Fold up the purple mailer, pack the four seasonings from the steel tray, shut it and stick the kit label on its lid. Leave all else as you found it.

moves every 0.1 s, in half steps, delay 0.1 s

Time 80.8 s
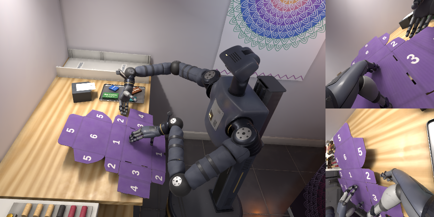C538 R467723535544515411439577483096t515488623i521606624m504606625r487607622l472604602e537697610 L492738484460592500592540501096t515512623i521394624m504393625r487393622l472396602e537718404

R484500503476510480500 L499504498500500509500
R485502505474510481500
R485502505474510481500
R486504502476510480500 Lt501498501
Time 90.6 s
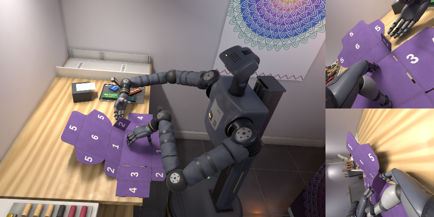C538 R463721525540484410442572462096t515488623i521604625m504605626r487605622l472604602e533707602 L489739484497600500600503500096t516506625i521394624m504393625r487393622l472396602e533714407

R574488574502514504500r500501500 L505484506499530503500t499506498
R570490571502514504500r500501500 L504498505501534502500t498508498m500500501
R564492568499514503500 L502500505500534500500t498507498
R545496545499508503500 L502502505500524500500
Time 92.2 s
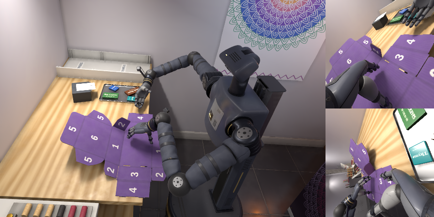C538 R488718552524486404433569473096t515488623i521604625m504606625r487607622l472604602e567683625 L491736486496600501592504462096t515512623i521394624m504393626r487393622l472396602e534711400

R518502510501502502500e524504504 L501500502500508500500
R519504509499502503500e530512504 L501500502500508500500
R519504509498502501500e534524502 L503500501500508500500
R519502509498502501500 L503500501500508500500
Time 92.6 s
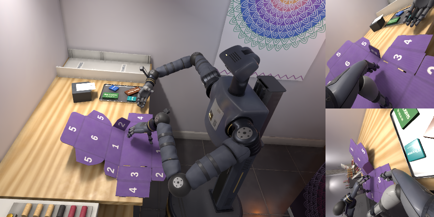C538 R492719554522486404432568474096t515488623i521604625m504606625r487607622l472604602e572685626 L491736487496600502590504456096t515512623i521394624m504393626r487393622l472396602e535710400

R521504508499502503500 L501500502500508500500
R521504508499502503500 L501500502500508500500
R519504509498502501500e535534495 L501500502500508500500
R521506508498504501500e536536492 L501500502500508500500e499492494
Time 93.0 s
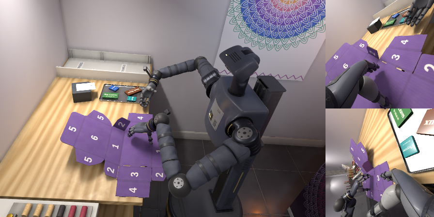C538 R496720556521485403430567475096t515488623i521604625m504606625r487607622l472604602e579692625 L491736487496600502587504451096t515512623i521394624m504393626r487393622l472396602e535710399

R544514509497504503500e564560482 L503500503500518500500
R570528508496506506500e598588464 L504500505500528500500
R574546503493506508500e598594451 L505500506500534500500
R564562499491506509500e576574450 L505500506500536500500
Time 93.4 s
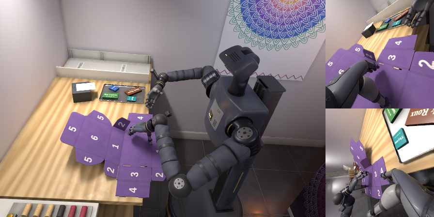C538 R509726558517483403427564476096t515488623i521604625m504606625r487607622l472604602e599710618 L492736489497600502576504435096t515512623i521394624m504393626r487393622l472396602e535708396

R528582494491504509500 L505502506500536500500
R494598487490502507500 L503504507500534500500
R483570488494500505500 L503502507499534498500
R493528494 L503500507499536498500
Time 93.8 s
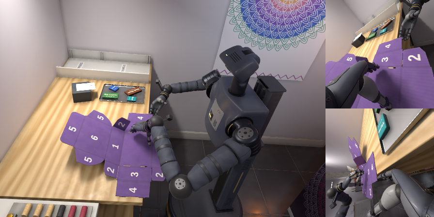C538 R511743556516477404423558473096t515488623i521603625m504606625r487607622l472604602e601723610 L493737490498600502556503417096t515512623i521394624m504393626r487393622l472396602e535706395

Ri500503499 L505500506500536500500
L505500506500536500500
L502500510500536500500
Ri500502499 L499500512500534500500
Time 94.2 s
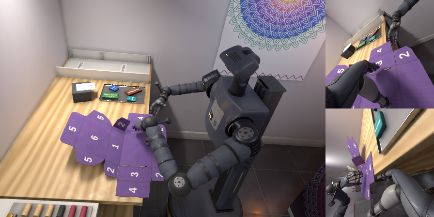C538 R511744556516477404423558474096t515488623i521604625m504606625r487607622l472604602e601723610 L494737492498600503531503405096t515512623i521394624m504393626r487393622l472396602e533705397

Ri500503499 L497500512499534498500
L495498513499534498500
L496498511500524500500
Ri501503499 L498498505
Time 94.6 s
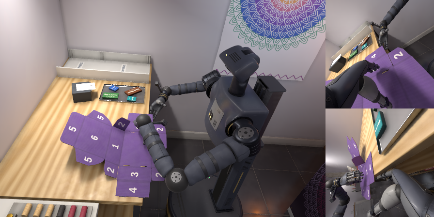C538 R511744556516477404423558474096t515488623i520604625m504606625r487607622l472604602e601723610 L493737494500600502509502400096t515512623i521394624m504393626r487393622l472396602e531704401

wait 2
Ri501504499
hold
L499502498
hold
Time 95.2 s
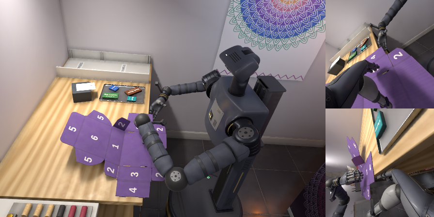C538 R511744556516477404423558474096t515488623i521605625m504606625r487607622l472604602e601723610 L493737495499600502508502400096t515512623i521394624m504393626r487393622l472396602e531704402

Ri501504498 L499502498
hold
Ri502505498
hold
R499498494 L500506500
R499498478i501506498 L498520501
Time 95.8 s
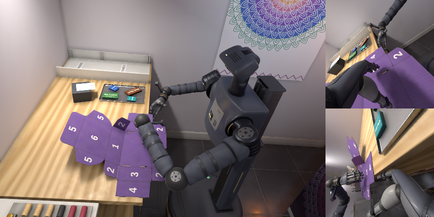C538 R511744555516477404423558474096t515488623i521604625m504606625r487607622l472604602e601723610 L493737495499600502508502400096t515512623i521394624m504393626r487393622l472396602e531704402

R497498464 L496530502
R497498460i502507497 L498528501
R497490464 L500520500
R497472479500500500500 L501516497497500499500
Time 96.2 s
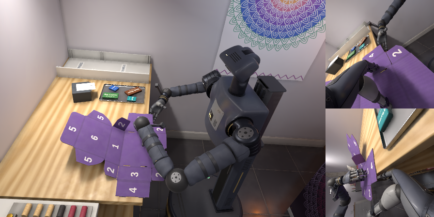C538 R511743548516477404423558474096t515488623i520605624m504606625r487607622l472604602e601724609 L493741495499600503508503400096t515513623i521394624m504394625r487393622l472396602e532707402

R495458494503498497500e493470523
R493452499507496490500 Lt501499500
R491446495508496490500
R491442484510494489500
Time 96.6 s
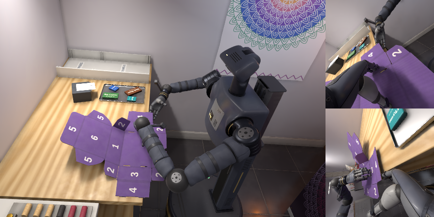C538 R511734547516480403427563474096t515488623i522607624m503605625r487607622l472604602e600718614 L493741495499600503508503400096t515513623i521394624m504393625r487393622l472396602e532707402

R488440475510492484500m502501500
R488442464510488482500i501503499 Lt501498501
R488450455511486480500
R487460447511486480500i501502499e422430527
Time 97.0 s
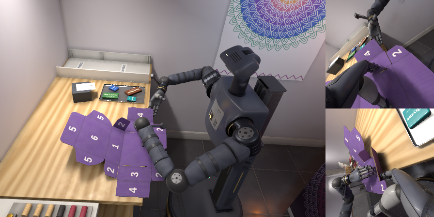C538 R509721539522486403439575475096t515488623i521609623m505606625r487607622l472604602e588702623 L492741495499600504508504400096t515513623i521394624m504393625r487393622l472396602e532707402

R487472442510486482500i501500500m499500500e415422521 Lm499501501
R490484450507488486500i501499500e417420512
R493490457505488487500i499497501e409386504
R492500468506490489500i499497501e411372492
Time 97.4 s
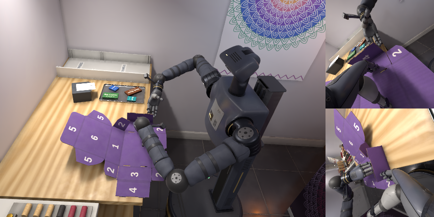C538 R508717528530489405451583475096t515488623i522608623m503607625r487607622l472604602e569682626 L493741495499600503508503400096t515513623i521394624m504394625r487393622l472396602e532707402

R490508478507494490500e432414487 L499514498t501497501
R492508477505494491500m501500500e449464484
R494508477504492489500e450476481
R495506485
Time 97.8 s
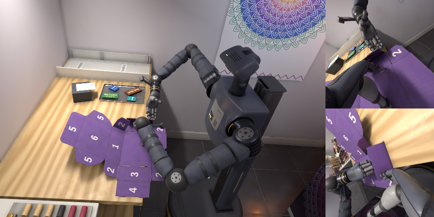C538 R506718524533491406457587476096t515488623i522606624m504605625r487607622l472604602e559670623 L493741495499600503508503400096t515513623i521394624m504394625r487393622l472396602e531707402

R502496519494506507500
R511490552488516521500m500502500 Lm499501501
R516504578486520526500 Lt501496500
R513524586485520525500 L501510497497498499500
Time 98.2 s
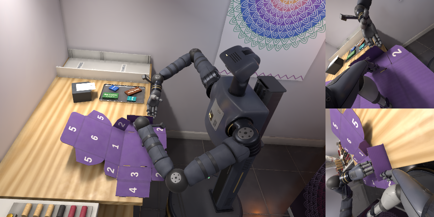C538 R508718533527488404446581475096t515488623i522606624m504606625r487607622l472604602e576687626 L493741495499600503508503400096t515513623i521394624m504394625r487393622l472396602e531707402

R509538573489514518500e602604478 L498492486499490498500t501496501
R512540550492508512500e565564479 L495472474498482496500t501496501m500501501
R536534525493500494500e550534484 L493472466499474498500t501498501e507478466
R561530509494492477500m500499500e546524485 L495488460500468500500t500502500m501500500
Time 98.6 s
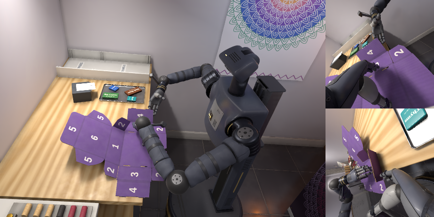C538 R512726545521483404439575473096t515488623i521606624m504607625r487607622l472604602e594703622 L491737490500600502520502402096t516508624i521394624m503394626r487393622l472396602e533704397

R559534490495490469500e524512491 L496498458500466500500t499504499
R540542473494490468500 L494500459500468500500m500499499
R517552455494488468500 L492500458500468500500
R500554447496490471500 L492502458500466500500t500501500
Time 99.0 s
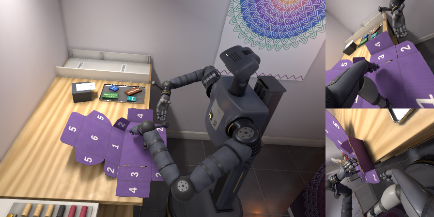C538 R521733541523474406458584467096t515488623i521606624m504606625r487607622l472604602e596705621 L491737482499600502541503409096t515512623i521394624m504394625r487393622l472396602e536703391

R496534467499494483500 L492504458500466500500
R499512489499498494500 L495508460500470500500
L497522470498478501500
L499538483497486499500
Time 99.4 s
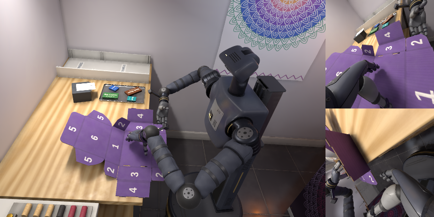C538 R521739535523470408469588463096t515488623i521606624m504606625r487607622l472604602e587706621 L489738473498600502562503421096t515513623i521394624m504393625r487393622l472396602e541704384

L499530494499494498500
hold
L499516498
Lt500499500m499501501
Lt500498501
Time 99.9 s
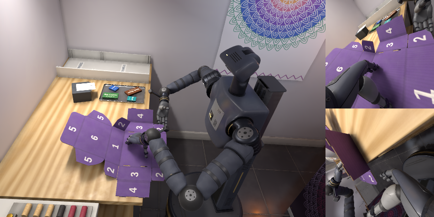C538 R521739535523470408469588464096t515488623i521606624m504606625r487607622l472604602e587706621 L489741472498600502565503424096t515513622i521394624m505393624r487393622l472396602e543706383

R497500499
hold
R497498497 Lm498501502
hold
Lt501497501
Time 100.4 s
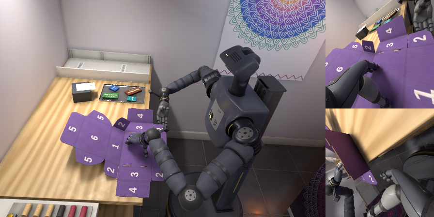C538 R521738535523470408469588463096t515488623i521606624m504606625r487607622l472604602e587706621 L489741472498600502565503424096t515513623i521394624m504394625r487393622l472396602e543706383

hold
hold
R497500484
R498500466
R498500457
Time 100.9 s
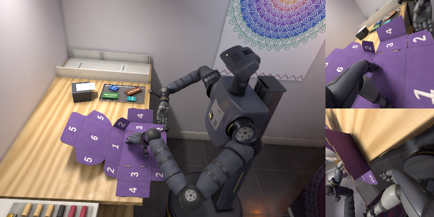C538 R521738533523470408469588463096t515488623i521606624m504606625r487607622l472604602e587706621 L489741472497600503565504424096t515513623i521394624m504394626r487393622l472396602e544706383

R497494460
R496480478502500499500
R497464493504498498500 Lt501497501m498500500
R495456498506498495500
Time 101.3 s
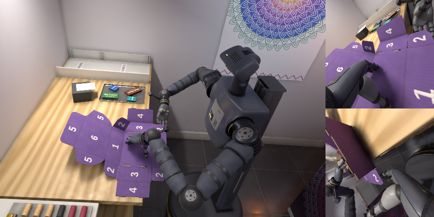C538 R521735526524470407469588464096t515488623i521606624m504606625r487607622l472604602e583705622 L489741472497600503565504424096t515513623i521394624m504394626r487393622l472396602e543706383

R492452493507496492500e473448517 Lt501496501
R493450481509496491500i500498501e463444515
R493448470509494491500e454448510 Lm498501501
R491456462508494490500e453472502
